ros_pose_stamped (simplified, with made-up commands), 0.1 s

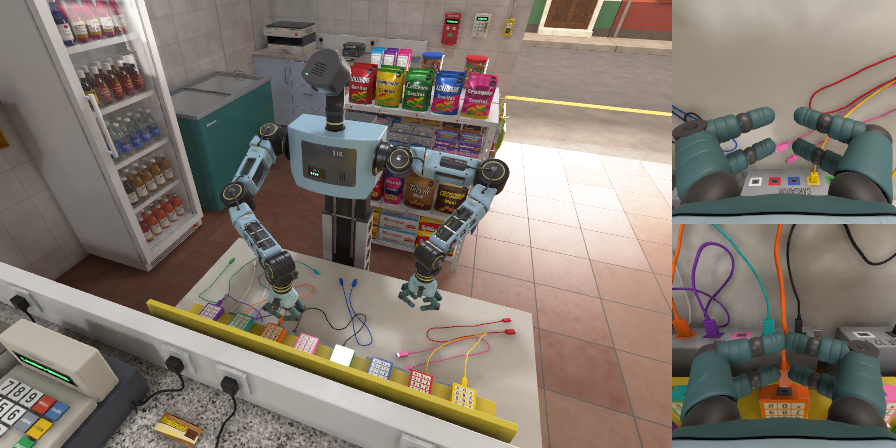R 510 9 102, 0 -1 -100, 0 100 -1, 0, tips 19 -5 106, 19 6 106, -19 11 106, -19 -11 106. L 314 390 95, 0 0 -100, 5 100 0, 16, tips 19 16 109, 19 -16 109, -19 -16 109, -19 16 109. Base. Camera 1125 406 1013, -75 -28 -61, -35 94 0
right_pose: {position: {x: 0.5103, y: 0.0092, z: 0.1022}, orientation: {x: -0.001, y: 1.000, z: -0.003, w: 0.002}}
right_gripper: {position: 0.0000}
right_thumb: {thumb_x: 0.0186, thumb_y: -0.0045, thumb_z: 0.1065}
right_index: {index_x: 0.0186, index_y: 0.0059, index_z: 0.1065}
right_middle: {middle_x: -0.0186, middle_y: 0.0112, middle_z: 0.1062}
right_ring: {ring_x: -0.0186, ring_y: -0.0107, ring_z: 0.1062}
left_pose: {position: {x: 0.3141, y: 0.3899, z: 0.0950}, orientation: {x: 0.023, y: 1.000, z: -0.002, w: 0.002}}
left_gripper: {position: 0.0157}
left_thumb: {thumb_x: 0.0186, thumb_y: 0.0160, thumb_z: 0.1092}
left_index: {index_x: 0.0186, index_y: -0.0159, index_z: 0.1091}
left_middle: {middle_x: -0.0186, middle_y: -0.0161, middle_z: 0.1091}
left_ring: {ring_x: -0.0186, ring_y: 0.0163, ring_z: 0.1089}
base: {forward: 0.0000, left: 0.0000, turn_left: 0.000}

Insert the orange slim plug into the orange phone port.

right_pose: {position: {x: 0.5177, y: 0.0095, z: 0.1026}, orientation: {x: -0.001, y: 1.000, z: -0.003, w: 0.003}}
right_thumb: {thumb_x: 0.0186, thumb_y: 0.0093, thumb_z: 0.0937}
right_index: {index_x: 0.0186, index_y: -0.0148, index_z: 0.0847}
right_middle: {middle_x: -0.0186, middle_y: -0.0090, middle_z: 0.0859}
right_ring: {ring_x: -0.0186, ring_y: 0.0095, ring_z: 0.0859}
left_gripper: {position: 0.0158}
left_thumb: {thumb_x: 0.0186, thumb_y: 0.0165, thumb_z: 0.1091}
left_index: {index_x: 0.0186, index_y: -0.0158, index_z: 0.1091}
left_middle: {middle_x: -0.0186, middle_y: -0.0160, middle_z: 0.1092}
left_ring: {ring_x: -0.0186, ring_y: 0.0169, ring_z: 0.1093}
